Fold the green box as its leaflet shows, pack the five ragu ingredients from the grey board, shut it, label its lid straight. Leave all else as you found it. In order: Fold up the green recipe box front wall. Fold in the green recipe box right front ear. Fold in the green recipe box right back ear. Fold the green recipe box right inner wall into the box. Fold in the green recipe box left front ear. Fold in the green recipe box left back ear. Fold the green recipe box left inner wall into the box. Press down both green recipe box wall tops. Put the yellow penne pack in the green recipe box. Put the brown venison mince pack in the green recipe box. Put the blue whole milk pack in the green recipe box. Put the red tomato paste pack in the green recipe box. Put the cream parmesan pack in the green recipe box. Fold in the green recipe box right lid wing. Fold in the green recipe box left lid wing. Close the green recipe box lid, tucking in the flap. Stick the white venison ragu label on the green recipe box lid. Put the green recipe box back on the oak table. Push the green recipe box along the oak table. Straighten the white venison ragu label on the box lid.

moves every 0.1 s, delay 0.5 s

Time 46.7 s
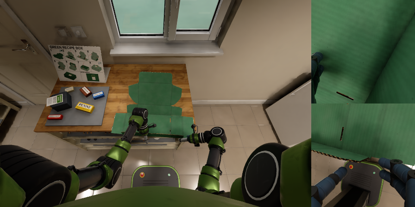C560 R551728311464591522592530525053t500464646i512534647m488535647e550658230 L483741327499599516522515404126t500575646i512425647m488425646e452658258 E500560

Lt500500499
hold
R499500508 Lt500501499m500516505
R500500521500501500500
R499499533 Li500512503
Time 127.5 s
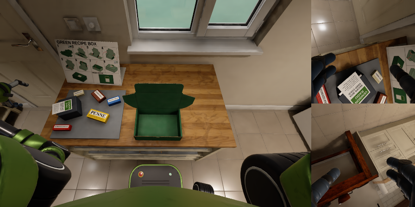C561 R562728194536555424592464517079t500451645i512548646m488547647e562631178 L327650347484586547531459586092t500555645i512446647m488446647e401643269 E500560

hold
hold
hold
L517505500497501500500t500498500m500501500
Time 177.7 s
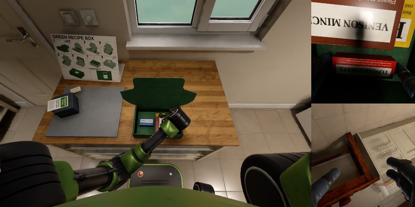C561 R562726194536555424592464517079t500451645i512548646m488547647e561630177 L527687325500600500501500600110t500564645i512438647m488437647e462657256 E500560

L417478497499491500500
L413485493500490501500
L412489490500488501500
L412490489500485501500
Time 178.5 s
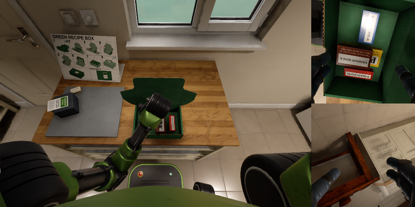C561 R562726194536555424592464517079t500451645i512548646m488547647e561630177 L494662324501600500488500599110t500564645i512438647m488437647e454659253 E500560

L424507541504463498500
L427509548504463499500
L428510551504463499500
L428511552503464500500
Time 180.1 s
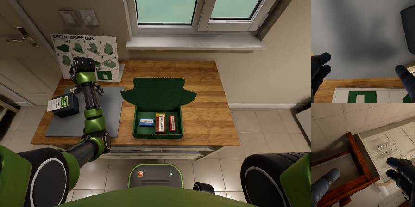C561 R562726193536555424592464517079t500451645i512548646m488547647e561630177 L401667369501600502400501505110t500564645i512438647m488437647e435645294 E500560

L463524504502488500500
L480518501
hold
hold
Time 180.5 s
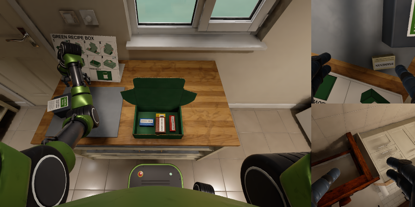C561 R562726193536555424592464517079t500451645i512548646m488547647e561630176 L377668382500600498404500471110t500564645i512438647m488437647e422628310 E500560

hold
L501499499
hold
hold
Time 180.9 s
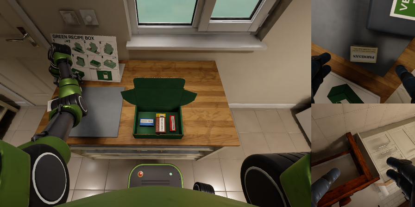C561 R562726193536555424592464517079t500451645i512548646m488547647e562630176 L365675384501600500409501458110t500564645i512438647m488437647e417622313 E500560

hold
L501498499
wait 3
L502511499t500496500i500503500m500504500
L503523499t500488500i500511500m500511500
L504533499t500488500m500511500
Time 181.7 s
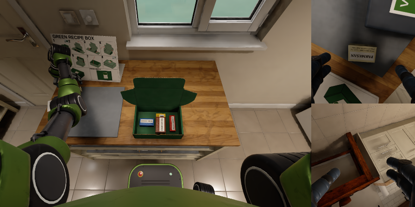C561 R562726193536555424592464517079t500451645i512548646m488547647e561630176 L365675384500600500409500458110t500564645i512438647m488437647e417622313 E500560

L503534499t500492500i500505500m500505500
L502529499t500495500i500503500m500503500
L501523499i500502500m500503500
L501514499t500496500i500503500
Lt500489500i500508500m500508500
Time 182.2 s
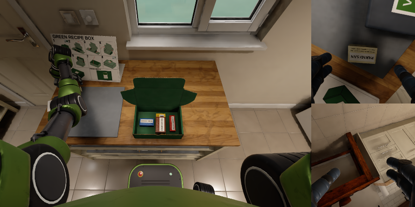C561 R562726193536555424592464517079t500451645i512548646m488547647e561630177 L365681384501600500409500458092t500555645i512446647m488446647e417622313 E500560

Lt500498500i500501500m500501500
Lt500502500i500501500m500501500
hold
hold
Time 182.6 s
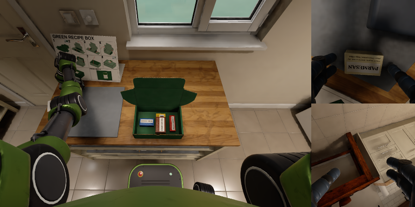C561 R562726193536555424592464517079t500451645i512548646m488547647e561630176 L366689384501600500409500458085t500551645i512448647m488449647e417622313 E500560

Lt500495500i500504500m500505500
Lt500495500
Lt500495500i500504500
Lt500495500i500504500m500505500
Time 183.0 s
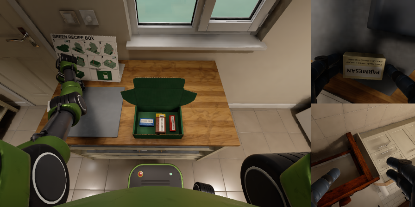C561 R562726193536555424592464517079t500451645i512548646m488547647e561630176 L366690384500600500409500458079t500548646i512452647m488452647e417622313 E500560

Lt500495500i500505500m500505500
Lt500495500m500505500
Lt500495500i500505500m500505500
Lt500499500i500505500m500505500
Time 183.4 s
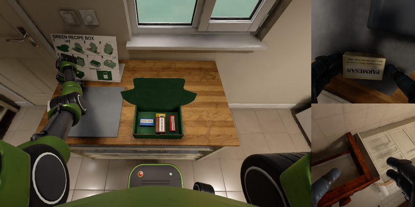C561 R562726193536555424592464517079t500451645i512548646m488547647e561630176 L366690384500600500409500458073t500545646i512455647m488455647e417622313 E500560

Li500505500m500500499
Lt500494499i500503499m500504499
Lt500487498i500507499m500508499
Lt500482497i500510499m500512499
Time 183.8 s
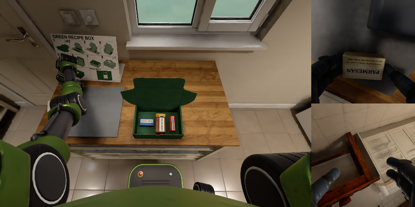C561 R562726193536555424592464517079t500451645i512548646m488547647e561630176 L366690384500600500409500458063t500540646i512460647m488461647e417622313 E500560

Li500512498
Lt500484497i500513498m500514498
hold
hold
L501493499
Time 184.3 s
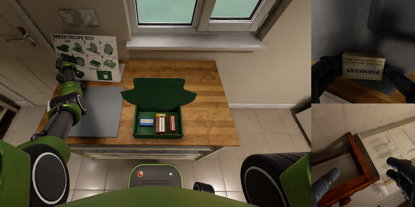C561 R562726193536555424592464517079t500451645i512548646m488547647e561630176 L366690384500600500409500458060t500538645i512461647m488461646e417622313 E500560

L500483500
L502470500
L506459501501500500500
L520455502505503498500
L540457505510509494500
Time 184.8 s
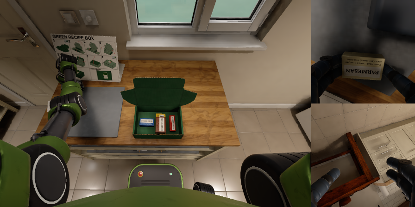C561 R562726193536555424592464517079t500451645i512548646m488547647e561630176 L366690384500600500409500458060t500538645i512461647m488461646e417622313 E500560

L560469502512514493500
L573485494512518496500
L579501483510520500500
L579511472507521504500
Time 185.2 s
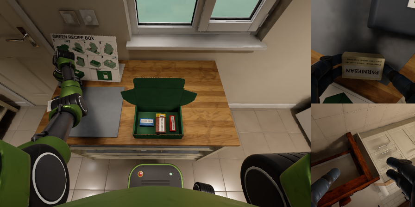C561 R562726193536555424592464517079t500451645i512548646m488547647e562630176 L367680384501600502409501459060t500538645i512461647m488461646e418624312 E500560

L576516463505521508500
L572517454504521510500
L566515446504520512500
L560510439504520513500
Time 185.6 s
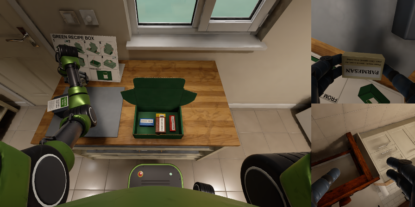C561 R562726193536555424592464517079t500451645i512548646m488547647e561630176 L391673383506599515403510479060t500538645i512461647m488461646e428637302 E500560

L554504433503520514500
L549498428503521514500
L544491426502522514500
L540484425502524513500
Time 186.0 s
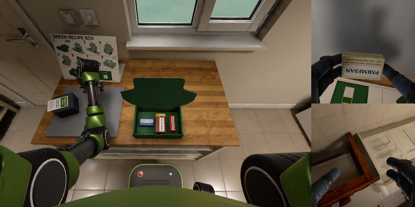C561 R562726193536555424592464517079t500451645i512548646m488547647e561630177 L411678372500598519400500499060t500538645i512461647m488461646e442652281 E500560

L539477429501527512500
L540473434499531510500
L542473445495534508500
L546478459492535505500
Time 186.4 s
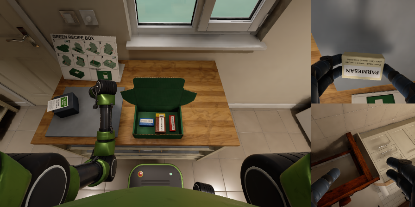C561 R562726194536555424592464517079t500451645i512548646m488547647e561630177 L428678350489597524404484521060t500538645i512461647m488461646e448659253 E500560

L550485475489536503500
L555493490486536500500
L559497500485535499500
L561499507484535498500
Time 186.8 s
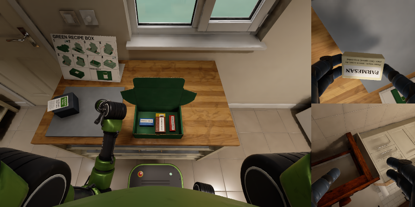C560 R562726194536555424592464517079t500451645i512548646m488547647e561630177 L443670327486595527421472555060t500538645i512461647m488461646e443658229 E500560

L562499509485535498500
L561499509486536498500
L557503508488535498500
L550512507490532498500
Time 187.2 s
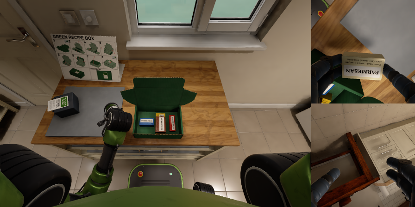C560 R562726194536555424592464517079t500451645i512548646m488547647e561630177 L458667323492598520445479581060t500538645i512461647m488461646e440658229 E500560

L538524505493524499500
L523534504496515499500
L511539502
L504537501
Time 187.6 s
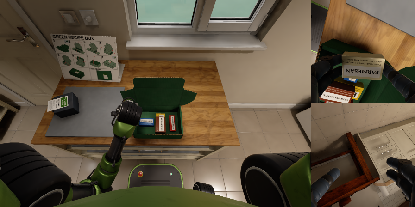C561 R562726194536555424592464517079t500451645i512548646m488547647e561630177 L477667324498600506480494598060t500538645i512461647m488461646e445659241 E500560

L501531500
L500524500
L499517499
L499510499
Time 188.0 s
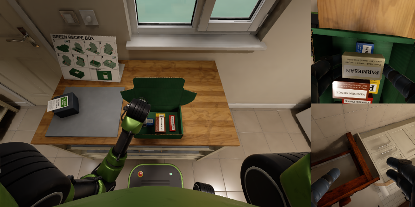C561 R562726194536555424592464517079t500451645i512548646m488548647e561630177 L486676325499600500501500600060t500538645i512461647m488461646e446659243 E500560

hold
L500501500
hold
hold
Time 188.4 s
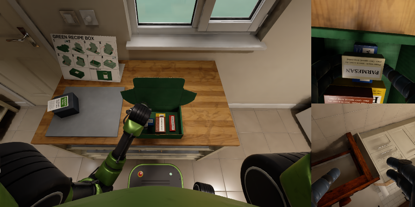C561 R562726194536555424592464517079t500451645i512548646m488547647e561630177 L486685325500600500501500600060t500538645i512461647m488461646e444659239 E500560

hold
hold
L499501501
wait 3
Lt500488498i500510499m500511499
Lt500496500i500503500m500504500
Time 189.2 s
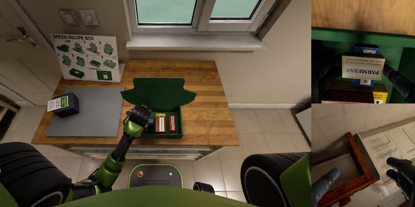C561 R562726194536555424592464517079t500451645i512548646m488547647e561630177 L486686325500600500501500600060t500538645i512461647m488461646e444659239 E500560

Lt500501500i500499500m500499500
Lt500502500i500498500m500498500
Lt500503500i500497500m500497500
Lt500504500i500496500m500496500
Lt500508500i500494500m500494500
Lt500506500i500496500
Lm500497500
hold
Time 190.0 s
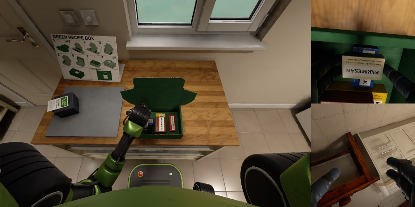C561 R562726194536555424592464517079t500451645i512548646m488547647e561630177 L486686326500600500501500600066t500541645i512458647m488459647e444659239 E500560

hold
hold
L500499500
L500492500
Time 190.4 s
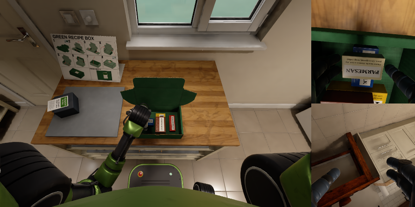C561 R562726194536555424592464517079t500451645i512548646m488547647e561630177 L486686326500600500501500600076t500547645i512454647m488454647e444659239 E500560

L500483500
L500471501
L500462500
L500453500
L500451500
L500462500
hold
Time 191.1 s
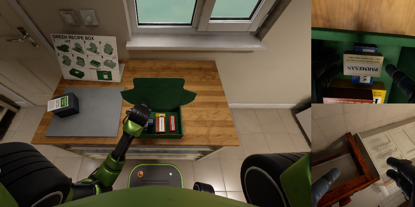C560 R562726194536555424592464517079t500451645i512548646m488547647e561630177 L486682326500600500501500600076t500547645i512454647m488454647e445659240 E500560

hold
hold
hold
hold
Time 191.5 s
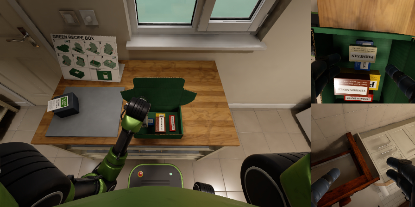C561 R562726194536555424592464517079t500451645i512548646m488547647e561630177 L486667326500600500501500600077t500547645i512454647m488454647e449659247 E500560

L481494496499494499500
L460490493497488498500
L437489492495480498500
L424491494494474499500
L419487504495470498500
